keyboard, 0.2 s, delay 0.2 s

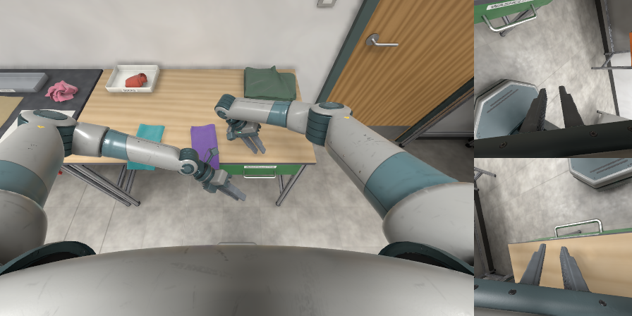R 98 721 453, 52 84 -17, -78 54 30, 30. L 10 731 244, 65 73 -20, 69 -68 -25, 26. Base. Head 0 60. Camera 1609, 0 87 50, 100 0 0

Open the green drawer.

R> d1 f3 s11 i4 e4 j3 z2 L> a20 r2 i4 e1 j2 z3
